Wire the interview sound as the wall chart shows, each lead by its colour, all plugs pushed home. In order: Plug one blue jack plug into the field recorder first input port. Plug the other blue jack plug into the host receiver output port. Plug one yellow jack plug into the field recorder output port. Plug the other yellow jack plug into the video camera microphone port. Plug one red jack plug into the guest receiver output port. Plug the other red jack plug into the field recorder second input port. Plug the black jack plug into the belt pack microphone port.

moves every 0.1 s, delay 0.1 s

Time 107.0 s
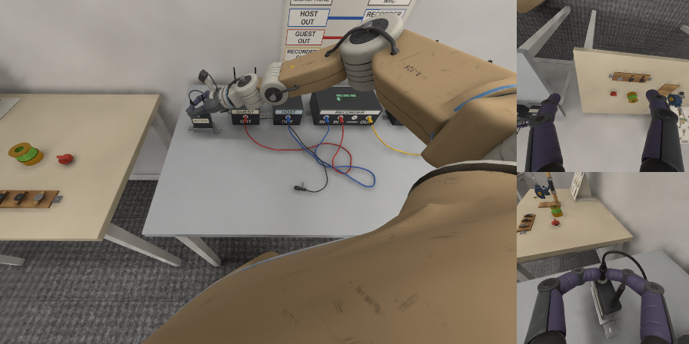C557 R447606383417545533536498593005t500489630i500511631e551546342 L361582269492587549401500484126t500575646i500426647e368532184 E471557

hold
R504508499499500499500
R504506499
R504504499
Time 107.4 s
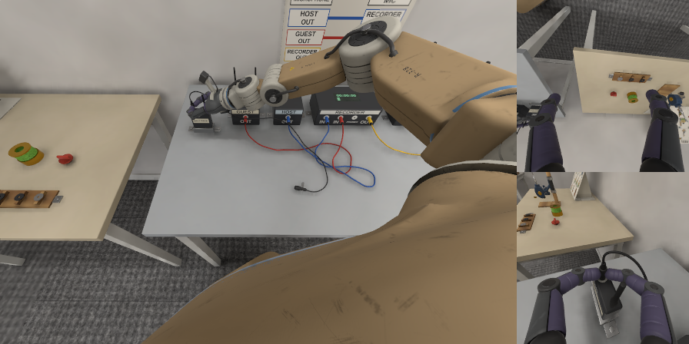C557 R447607383417545532535498594005t500489630i500510631e551547342 L361582269492587549401500484126t500575646i500426647e368532184 E471557

hold
hold
hold
R503500499
R502497499
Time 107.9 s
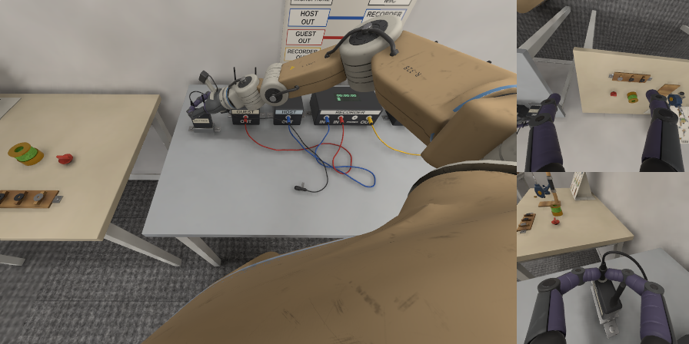C557 R447607383417545532535498594005t500489630i500510631e551546342 L361582269492587549401500484126t500575646i500426647e368532184 E471557

R502496499
Rt500517487
R502497500t500512490i500480485
Rt500502497i500494495
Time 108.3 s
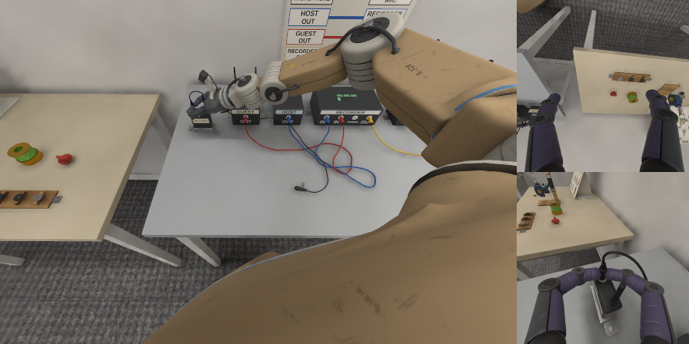C557 R447607383417546532535499594005t500489631i500510631e552545342 L361582268492587549401500484126t500575646i500426647e368532183 E471557

R502498499t500494499i500505499
Rt500493499i500507499
Rt500493501i500509500
R501499500t500497500i500505500
